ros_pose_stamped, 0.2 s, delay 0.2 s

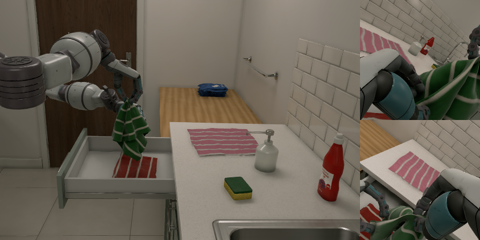R 739 -71 1121, 3 0 -100, 100 -2 3, 0, tips 22 49 151, 30 69 154, 6 71 153. L 753 6 984, -14 -92 -36, -97 21 -15, 30, tips 22 -33 153, 30 -83 155, 6 -83 155. Base. Camera 635 -1399 1503, 22 92 -33, 97 -22 5
right_pose: {position: {x: 0.7389, y: -0.0712, z: 1.1206}, orientation: {x: 0.714, y: 0.699, z: 0.013, w: 0.010}}
right_gripper: {position: 0.0003}
right_thumb: {thumb_x: 0.0217, thumb_y: 0.0494, thumb_z: 0.1508}
right_index: {index_x: 0.0300, index_y: 0.0695, index_z: 0.1535}
right_middle: {middle_x: 0.0060, middle_y: 0.0706, middle_z: 0.1534}
left_pose: {position: {x: 0.7535, y: 0.0065, z: 0.9839}, orientation: {x: 0.485, y: -0.669, z: 0.400, w: 0.397}}
left_gripper: {position: 0.0297}
left_thumb: {thumb_x: 0.0215, thumb_y: -0.0328, thumb_z: 0.1533}
left_index: {index_x: 0.0298, index_y: -0.0832, index_z: 0.1548}
left_middle: {middle_x: 0.0062, middle_y: -0.0827, middle_z: 0.1546}
base: {forward: 0.0000, left: 0.0000, turn_left: 0.000}

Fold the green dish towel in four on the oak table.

right_pose: {position: {x: 0.7389, y: -0.0712, z: 1.1207}, orientation: {x: 0.714, y: 0.699, z: 0.013, w: 0.010}}
right_gripper: {position: 0.0004}
right_thumb: {thumb_x: 0.0221, thumb_y: 0.0540, thumb_z: 0.1493}
right_index: {index_x: 0.0298, index_y: 0.0656, index_z: 0.1522}
right_middle: {middle_x: 0.0060, middle_y: 0.0701, middle_z: 0.1525}
left_pose: {position: {x: 0.7526, y: 0.0036, z: 0.9829}, orientation: {x: 0.485, y: -0.669, z: 0.400, w: 0.397}}
left_gripper: {position: 0.0434}
left_thumb: {thumb_x: 0.0215, thumb_y: -0.0247, thumb_z: 0.1533}
left_index: {index_x: 0.0298, index_y: -0.0914, index_z: 0.1548}
left_middle: {middle_x: 0.0062, middle_y: -0.0910, middle_z: 0.1546}
